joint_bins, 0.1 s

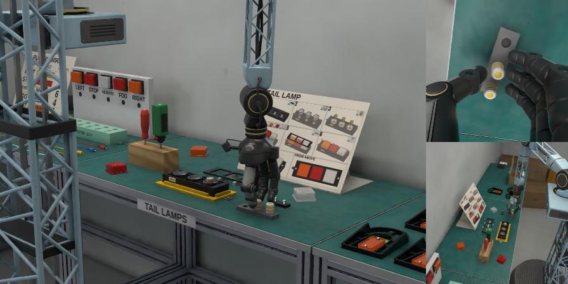R joints 51 70 2 112 -9 -3 -56, 406 -382 51, 4 1 -100, 97 26 4, 27, tips 0 -26 176, 30 24 178, 0 24 178, -30 25 178. Torso joints 773. Camera -1049 -1587 669, 71 67 -24, 69 -73 0

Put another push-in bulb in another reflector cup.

128 128 128 128 128 128 128 32 128 129 128 128 128 128 128 127 128 128 128 128 128
